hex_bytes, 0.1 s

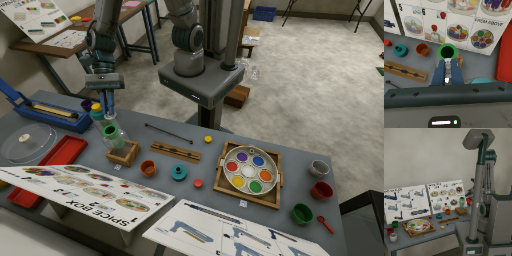R -302 414 423, 2 71 -70, -100 0 -3, 10. Base. Camera 626, -3 77 63, 100 4 0

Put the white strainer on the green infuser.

84C7FD849800800800FF4800800800
